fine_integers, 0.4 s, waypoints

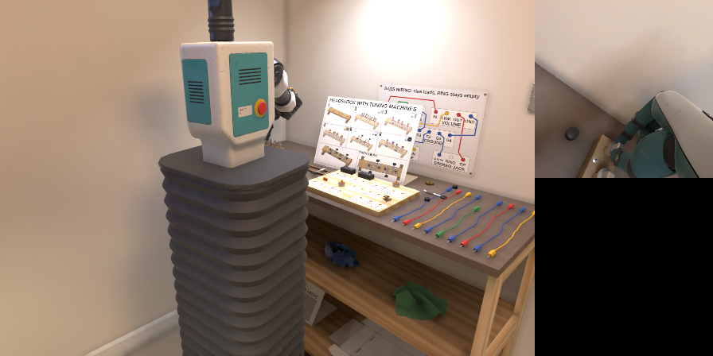R 438 -706 63, 1 0 -100, 99 -17 1, 0, tips 15 37 124, 16 56 125, 6 44 67, -10 40 59, -21 39 54. Base. Camera -717 686 510, 60 -72 -35, -77 -63 -2
43800,-70602,6293,23971,20279,95,0,1483,3745,12401,1621,5555,12545,638,4398,6734,-957,3980,5931,-2090,3920,5354,0,0,0

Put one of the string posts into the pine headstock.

43880,-69745,10924,23711,20509,23,0,1610,4783,12077,1798,4500,12171,640,4452,6361,-1006,4118,5659,-2085,4016,5190,-10,-1,-1
